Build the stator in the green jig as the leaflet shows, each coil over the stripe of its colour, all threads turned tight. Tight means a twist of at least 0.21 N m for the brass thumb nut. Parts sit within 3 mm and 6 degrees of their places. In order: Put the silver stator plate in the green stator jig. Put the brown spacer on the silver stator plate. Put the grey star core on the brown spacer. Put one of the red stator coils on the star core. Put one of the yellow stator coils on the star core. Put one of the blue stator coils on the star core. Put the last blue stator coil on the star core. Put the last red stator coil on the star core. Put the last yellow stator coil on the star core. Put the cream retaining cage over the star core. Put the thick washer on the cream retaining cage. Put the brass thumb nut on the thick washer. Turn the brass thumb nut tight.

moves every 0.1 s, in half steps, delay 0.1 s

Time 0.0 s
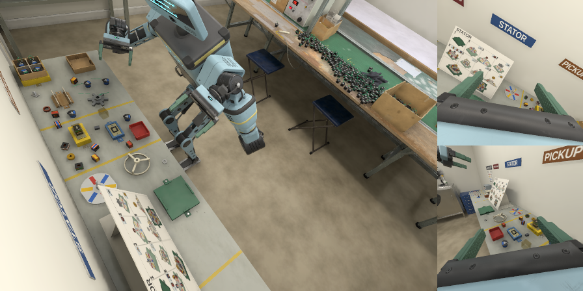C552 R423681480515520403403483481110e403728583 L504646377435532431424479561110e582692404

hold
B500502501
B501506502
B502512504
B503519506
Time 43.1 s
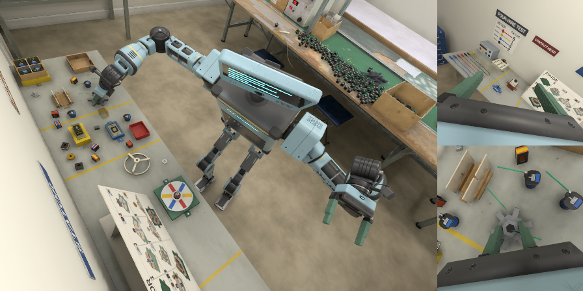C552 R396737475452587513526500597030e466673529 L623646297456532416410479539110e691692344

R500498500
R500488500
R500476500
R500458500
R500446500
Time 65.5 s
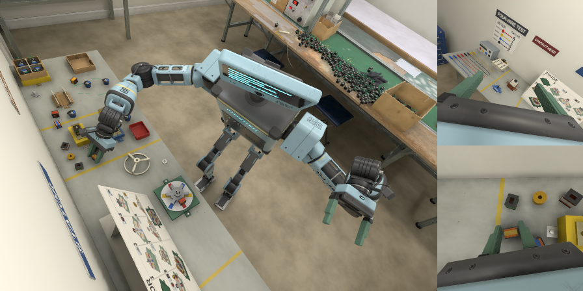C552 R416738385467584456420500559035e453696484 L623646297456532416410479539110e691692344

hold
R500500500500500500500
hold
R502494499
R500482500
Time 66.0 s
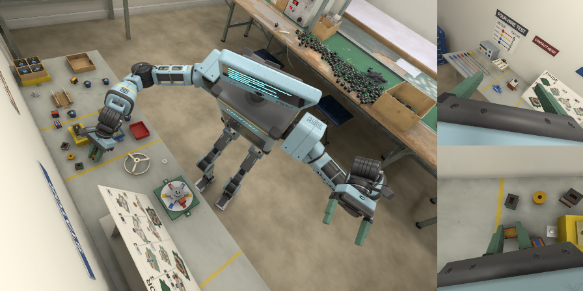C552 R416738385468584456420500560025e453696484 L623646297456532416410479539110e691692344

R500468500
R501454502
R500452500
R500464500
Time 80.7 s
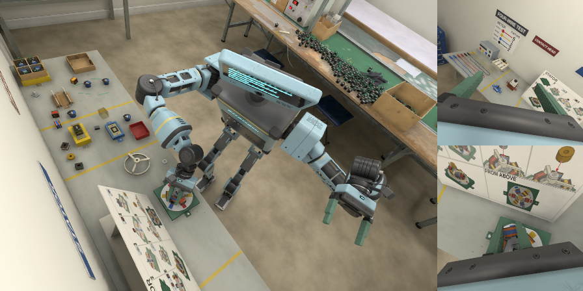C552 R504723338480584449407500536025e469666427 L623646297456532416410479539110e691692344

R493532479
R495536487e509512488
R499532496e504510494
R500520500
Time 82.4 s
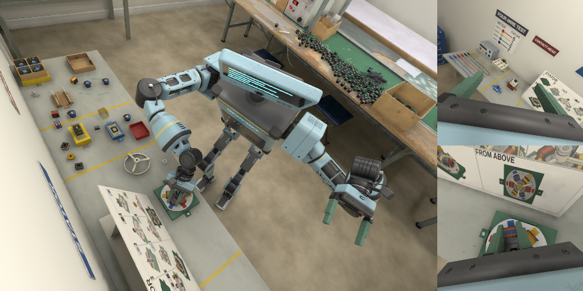C552 R505732341480584449407500536025e469670427 L623646297456532416410479539110e691692344

R500500500500500500504
R500494500
R500482500
R492462503
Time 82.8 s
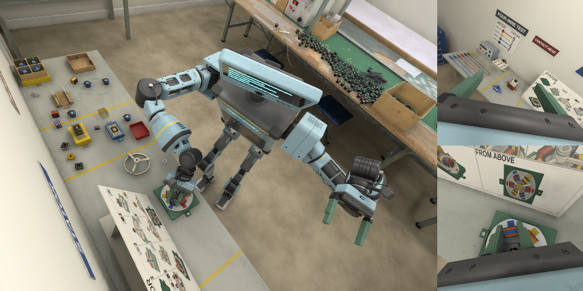C552 R505732341480584449407500536029e469670427 L623646297456532416410479539110e691692344

R479444507500502500500
R456440514500504500500e480464533
R427452522502506499500e467472550
R408464529502506499500e466482559
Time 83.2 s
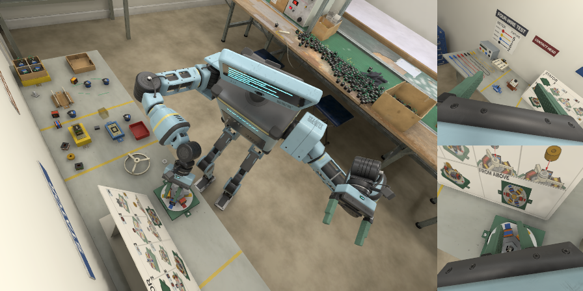C552 R500721343479584449407500537029e466664432 L623646297456532416410479539110e691692344

R401470532500506500500e464488566
R401474532500508500500e468494565
R401478533500508500500e474496558
R402478535500508500500e478496557
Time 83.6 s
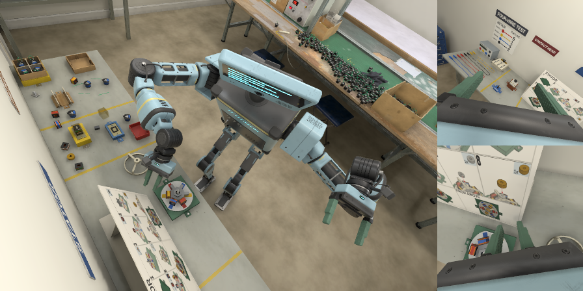C552 R479714350477584451409500542029e458661446 L623646297456532416410479539110e691692344

R403474537500508500500e479498561
R406474540502508499500e483496559
R407470542500508500500
R410468545500508500500
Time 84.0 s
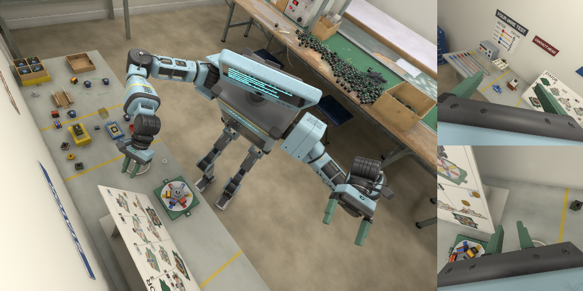C552 R458709358474584452412500547029e454661459 L623646297456532416410479539110e691692344

R411466547500508500500
R414466550501508502500
R415464552501508502500e497490550
R417462553500510500500
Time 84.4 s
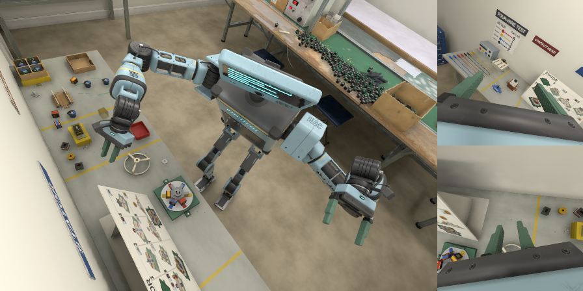C552 R438701369471584454415500553029e452661471 L623646297456532416410479539110e691692344

R418458555500510500500
R419462557498508501500
R419466559498510501500
R419478563500510500503
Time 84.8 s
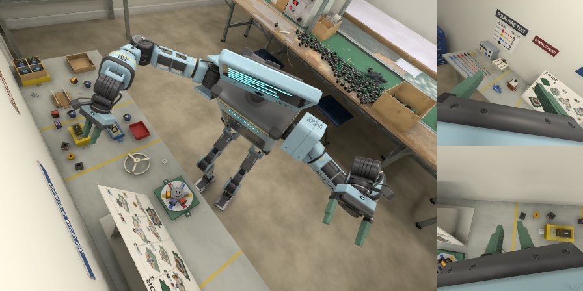C552 R420693382468584455419500558029e452660481 L623646297456532416410479539110e691692344

R419490563501510502500
R419508563501512502505e500508530
R419524563500512500500e502506529
R424538561500512500505e501516527
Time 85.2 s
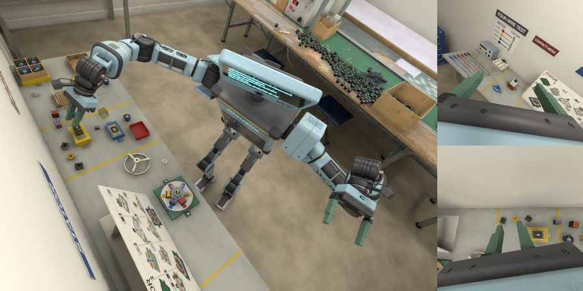C552 R402690396464584458424500565032e452661488 L623646297456532416410479539110e691692344

R428550560500512500500e499524522
R433558556500510500504e501522521
R439566554500510500500
R442572551501510502504
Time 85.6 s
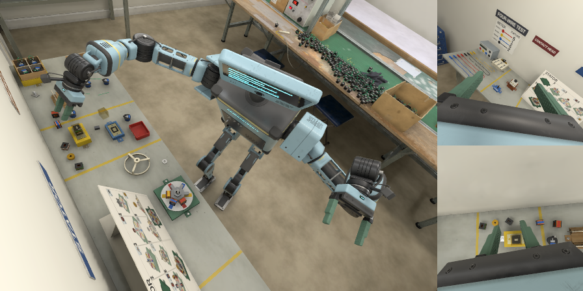C552 R386701409462584461429500571041e452665493 L623646297456532416410479539110e691692344

R445578548500510500500
R452576543500510500503
R460568538500508500500
R470556530500506500500
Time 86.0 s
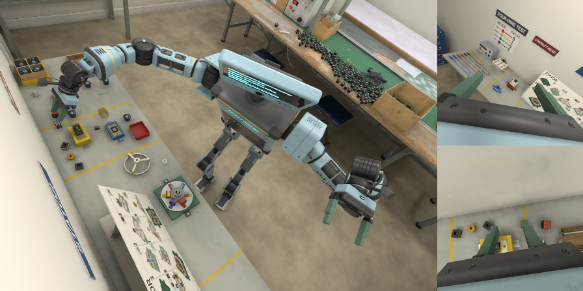C552 R374717420459584464435500576048e452671494 L623646297456532416410479539110e691692344

R480542520500504500500
R487528511
R492516507500502500500
R497508503
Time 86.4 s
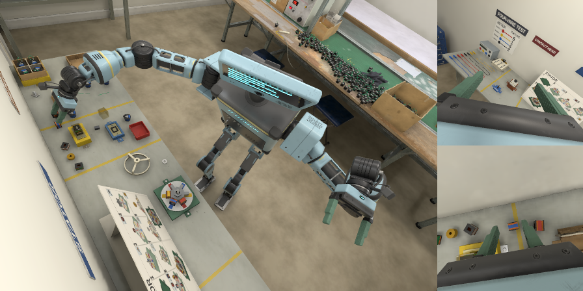C552 R369727425458584466437500578048e451675493 L623646297456532416410479539110e691692344

hold
R500500500
hold
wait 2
R500510500501500502493
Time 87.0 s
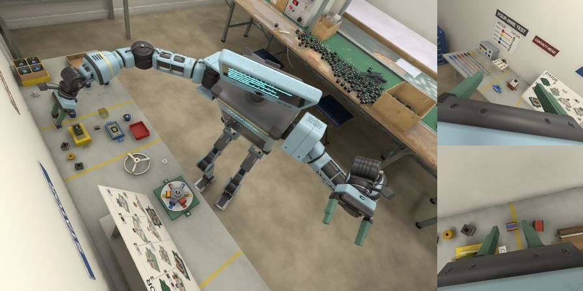C552 R369728426458584466438500578048e451675493 L623646297456532416410479539110e691692344

R500520500501500502487
R500532500
R499538498
R500540500
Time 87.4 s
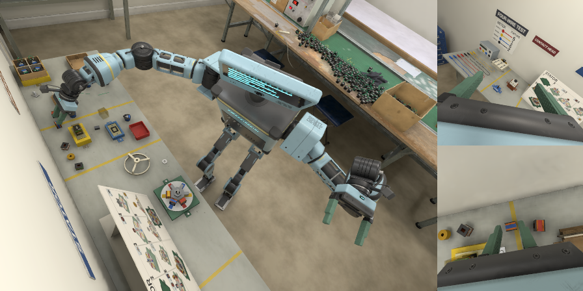C552 R369732426457584466438500578035e451676493 L623646297456532416410479539110e691692344

R500532500
R500520500500498500500
R500510500
hold
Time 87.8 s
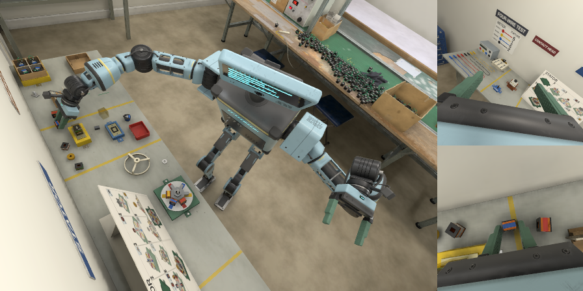C552 R369739426457584466437500578035e451679492 L623646297456532416410479539110e691692344

R500500500
R500500500500500500465
hold
hold
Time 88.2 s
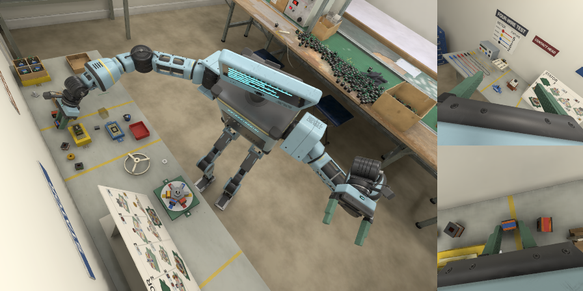C552 R369740426457584466437500578032e451679492 L623646297456532416410479539110e691692344

hold
R500498500
R500488500
R500476500
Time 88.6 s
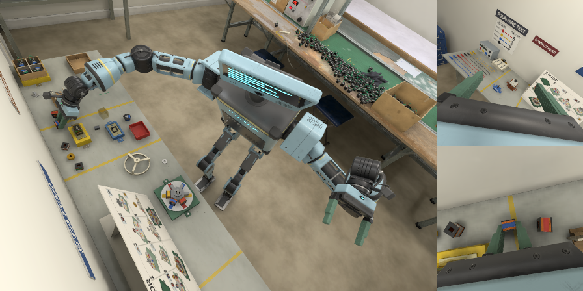C552 R369739426457584466437500578025e451679492 L623646297456532416410479539110e691692344

R500460500
R500450500e499478504
R500458500e498478501
R500472500
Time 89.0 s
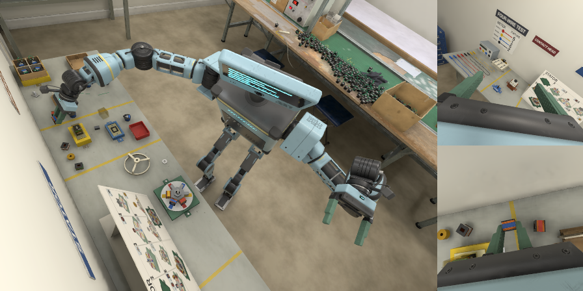C552 R368731426457584466437500578025e451676493 L623646297456532416410479539110e691692344

R500486500
R500494500
R500496500
R500498500
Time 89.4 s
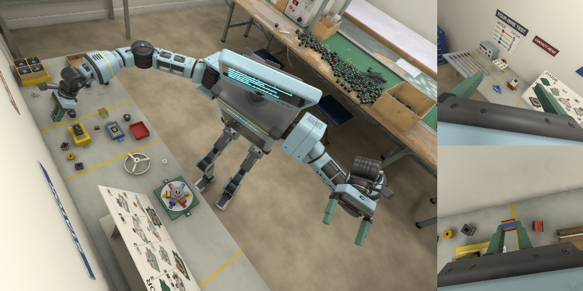C552 R369728426457584466437500578025e451674493 L623646297456532416410479539110e691692344

hold
hold
R506490498
R515476495
R535458490500496500500
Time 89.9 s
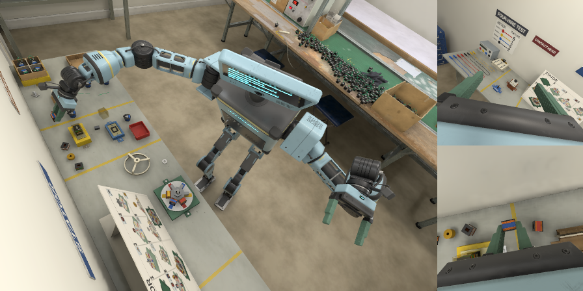C552 R369727426457584466437500578025e451674493 L623646297456533416410479539110e691692344

R554446485502494499500
R571440479502492499500
R580438475500492500500
R584440474499490498500
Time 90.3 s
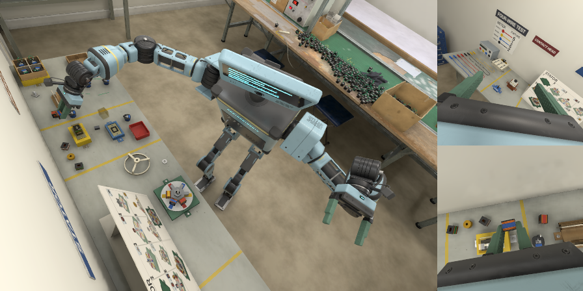C552 R380716422459584465434499575025e453671500 L623646297456532416410479539110e691692344

R588446473499490498500
R593456469500490500500
R597468467500490500500
R600478464499490498500e503488501
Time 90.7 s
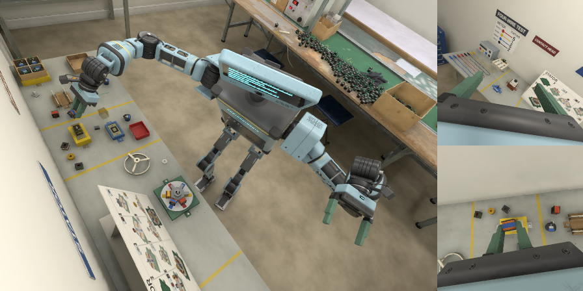C552 R399704416461584462429499570025e454669505 L623646297456532416410479539110e691692344

R601488461501490497500
R600494460502490499500
R598502460500490500500
R600510460499490498500
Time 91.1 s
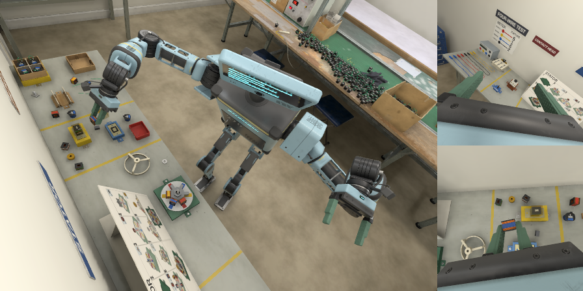C552 R421701407464584459424499565025e454667504 L623646297456532416410479539110e691692344

R600514460499490498500e494486472
R596518461500490500500e493484464
R598520458500490500500
R598524458501490497500
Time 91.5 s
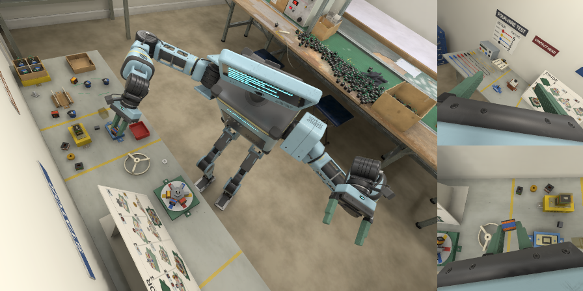C552 R443703398467584457419499559025e453665498 L623646297456532416410479539110e691692344

R596524461501490497500
R596524461500490500500
R596526461500490500500e499488426
R596528459500490500500
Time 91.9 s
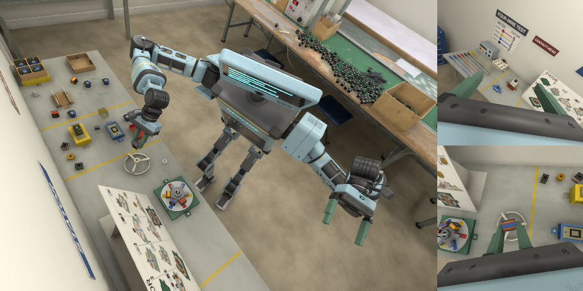C552 R464709389471584455415499553025e451664485 L623646297456533416410479539110e691692344

R596528459500490500500
R595530462499490498500
R595532462499490498500e516504409
R595532462500490500500e523504405
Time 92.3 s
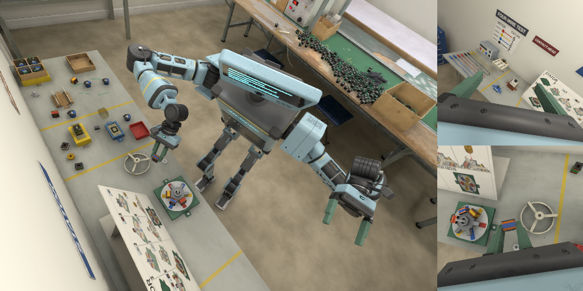C552 R486715380474584453412499547025e452663466 L623646297456533416410479539110e691692344

R591532463498490501500e528506407
R581530466498490501500
R570526470500490500500
R556522478500492500500
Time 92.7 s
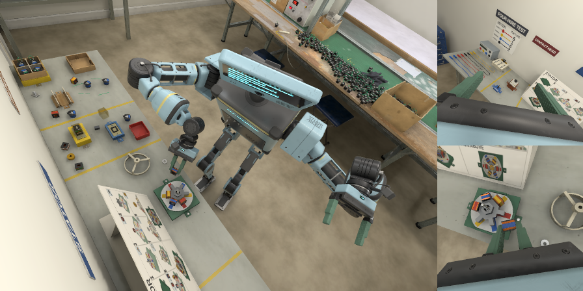C552 R505722371477584450408499540025e458665446 L623646297456532416410479539110e691692344

R539514484
R523508492499498498500
R511504494499498498500
hold
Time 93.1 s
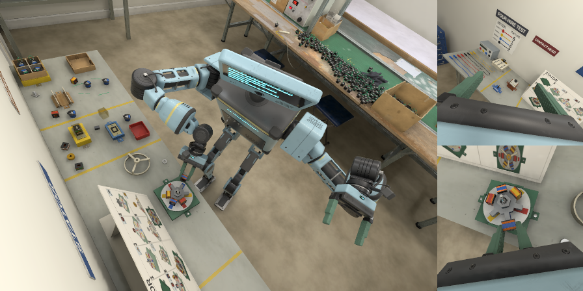C552 R515726367480584450407499537025e462668437 L623646297456533416410479539110e691692344

hold
hold
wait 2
R500510500e503496497
R500522500e504508494
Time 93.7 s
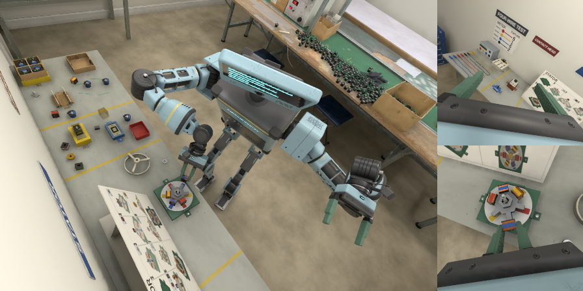C552 R515726367480584449407500536025e462668436 L623646297456532416410479539110e691692344

R500530500e502518495
R500534500
R500524500
R500512500
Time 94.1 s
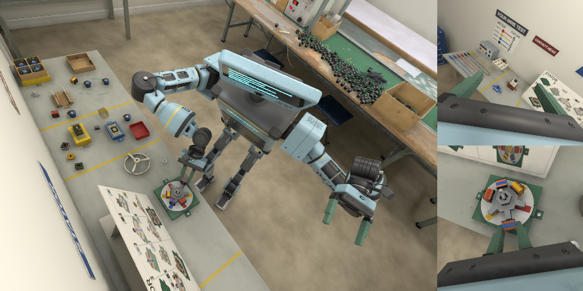C552 R515732367480584449407500536025e463671436 L623646297456532416410479539110e691692344

R499504496
R497502491
R494500483
R493500479
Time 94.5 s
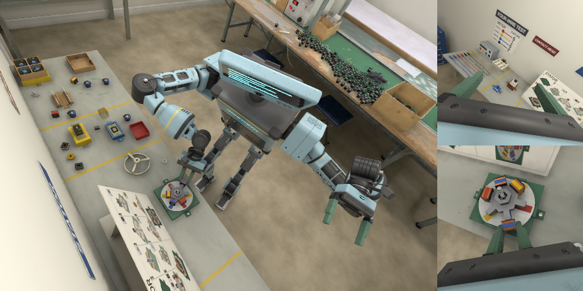C552 R515734366480584449407500536025e463672435 L623646297456532416410479539110e691692344

R493500481
R494498483
R496498489
R498500494
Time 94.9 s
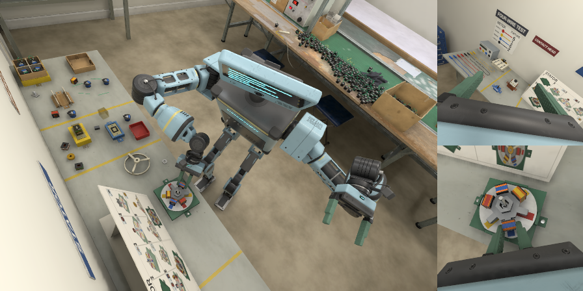C552 R513734362480584449407500536025e463672434 L623646297456532416410479539110e691692344

hold
hold
hold
R499500498500498500510
R499500498500498500504
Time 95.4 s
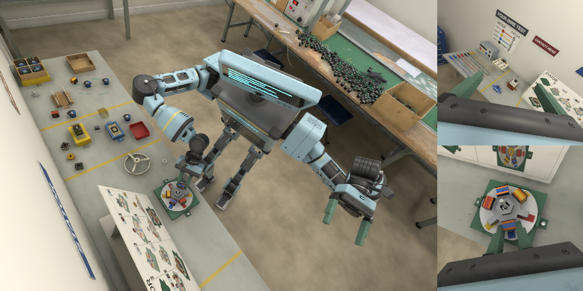C552 R513734361480584449407500536025e463672434 L623646297456532416410479539110e691692344

R500492500
R501482502
R491464505500502500500e497470510
R477446513
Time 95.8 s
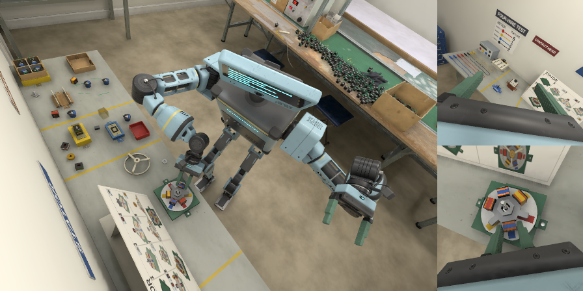C552 R513732361481584449406500535029e463671435 L623646297456532416410479539110e691692344

R454444525500504500500
R428460541500508500500
R411472547500510500500e461486586
R408480550502510499500e468488594
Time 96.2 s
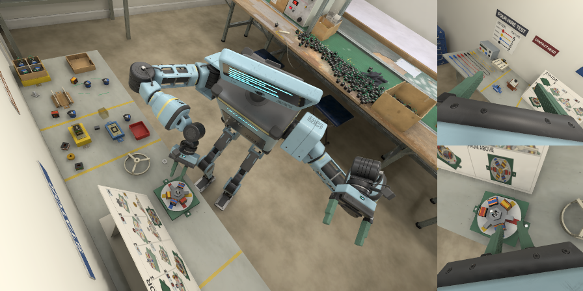C552 R503721367479584450408500539029e458665445 L623646297456532416410479539110e691692344

R408486550502510499500e474494594
R406488551501510502500
R406488551501510502500
R406488551500510500500
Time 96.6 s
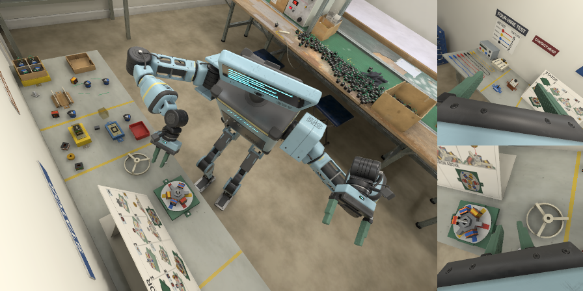C552 R482718378475584452411500546029e452664467 L623646297456533416410479539110e691692344

R406490551502512499500e497506586
R405490549502512499500e503504578
R405490549502514499500e506506570
R405492549502514499500e507510568
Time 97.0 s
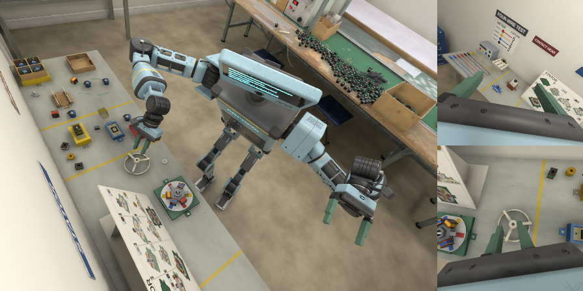C552 R461715390471585455415500553029e451666487 L623646297456532416410479539110e691692344

R405488549502514499500e509510561
R405488549500514500500e511510554
R405490549502514499500e511508547
R403490550502516499500e509508537
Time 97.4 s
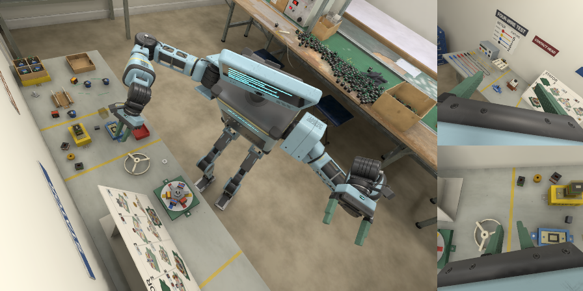C552 R440713401468585459421500562029e453668500 L623646297456532416410479539110e691692344

R402492548502516499500e509502526
R404496547502516499500
R404500547502516499503
R404508547500516500500
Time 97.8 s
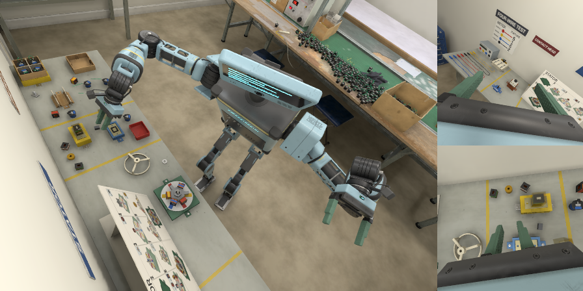C552 R419711412464586464429500570029e455669507 L623646297456532416410479539110e691692344

R404514545500516500500
R403518543501516502500
R405524543501516502505
R407528542500516500500
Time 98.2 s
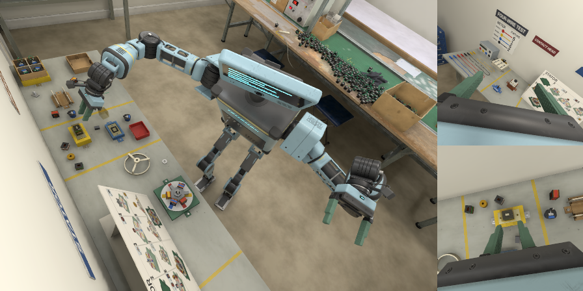C552 R398714423460586469438500579032e455671508 L623646297456532416410479539110e691692344

R407530542500516500503e489500476
R407534542500516500500e488496468
R414534538501514502503e491502463
R424532532501512502500
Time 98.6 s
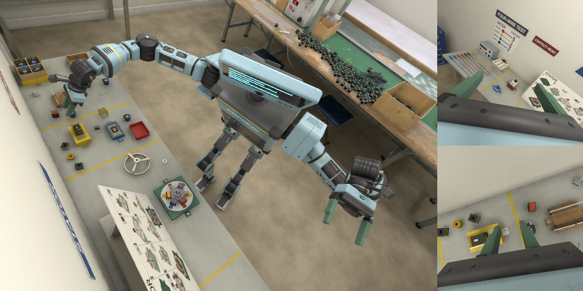C552 R377721433458587474448500585040e454671502 L623646297456532416410479539110e691692344

R439528524501510502500
R454522519501508502500
R470514511500506500500
R483508506
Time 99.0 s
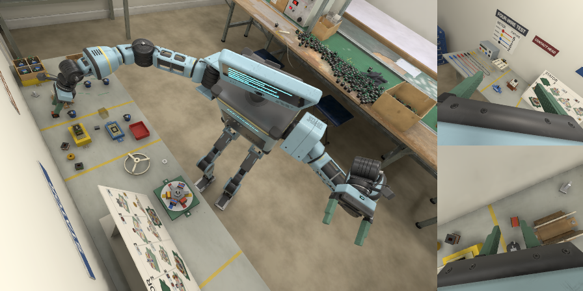C552 R363727439455587478455499589043e451673494 L623646297456533416410479539110e691692344

R492504503
hold
R500500500
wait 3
R500508500500502500493
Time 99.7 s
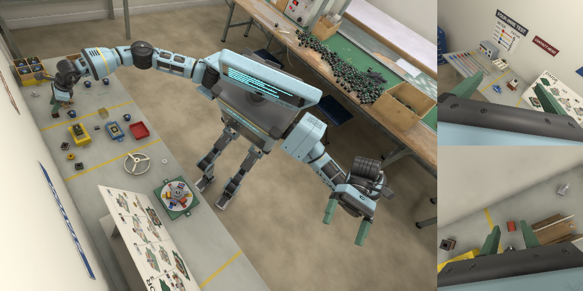C552 R361728440455587478456500590043e451674491 L623646297456532416410479539110e691692344

R501520502500502500486
R501534502
R500540500
R500538500
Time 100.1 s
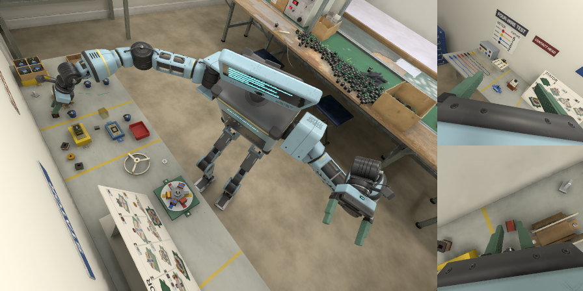C552 R361732440455587479457500590029e451675491 L623646297456532416410479539110e691692344

R500532500
R500520500
R502510499
hold
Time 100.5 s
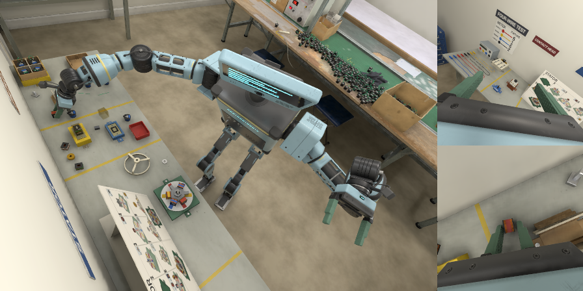C552 R361739440455587479457500590029e451678490 L623646297456532416410479539110e691692344

R500502500
R498500501498500501471
hold
hold
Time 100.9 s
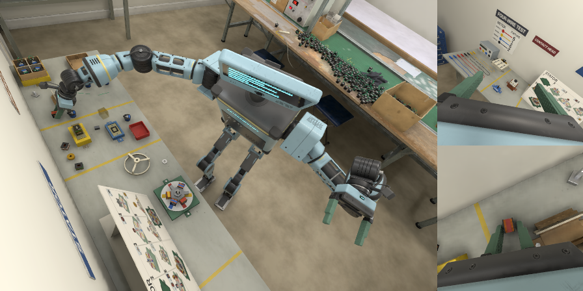C552 R361740440455587478457500590029e451678490 L623646297456532416410479539110e691692344

hold
R502498499
R502488499
R500476500
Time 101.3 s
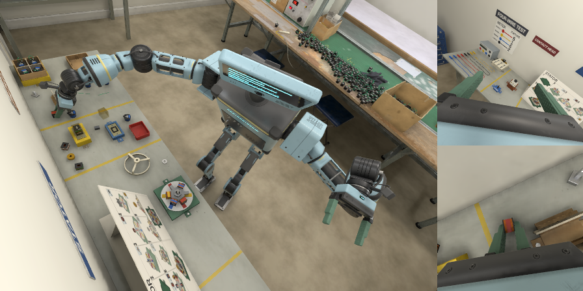C552 R361740440455586478457500590020e451678491 L623646297456532416410479539110e691692344

R500460500
R500452500
R498458501
R500472500
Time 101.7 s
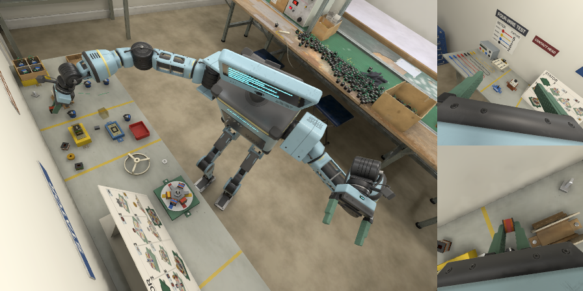C552 R361731440455586478457500590020e451675492 L623646297456532416410479539110e691692344

R500484500
hold
hold
hold
